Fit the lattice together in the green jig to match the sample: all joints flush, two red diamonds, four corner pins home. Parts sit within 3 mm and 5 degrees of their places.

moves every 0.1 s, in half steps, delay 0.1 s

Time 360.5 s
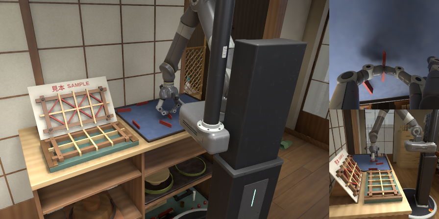C524 R511647568503600502590496543000t500487658i530615664m500510660r470618663e545493530

R471434474500496500500t500507496i500496503m500490495r500498502
R454450455498494499500i500497502m500490494r500496503
R434472438498490499500e482486469
R419492427500488500500t500508495i500497502m500488493e468496479
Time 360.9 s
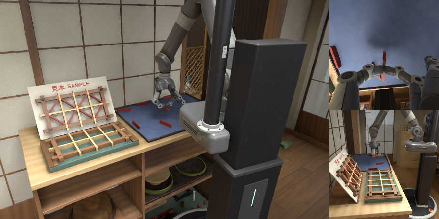C524 R505633562503600502589496545000t500487658i530611668m500510660r470615665e546485519

R413500420500484500500t500509495i500497502m500487493r500497502
R412500416498482500500
R412500416498480500500t500510494i500497502m500486492r500497502
R413500418500476500500i500497502m500485491r500497502
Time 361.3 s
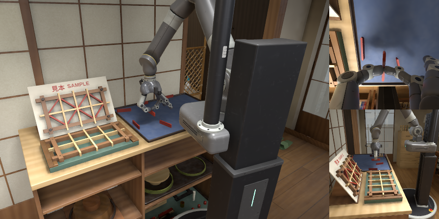C524 R484632543503600502582496557000t500487658i530608670m500510660r470611668e538485514

R413500418500472500500i500497502m500484490r500496502
R412500416498472500500e456516486
R413500418499470502500t500511492i500498501m500483489r500496502e456520488
R413500418500468502500t500512492i500498501m500482489r500494503e453520484
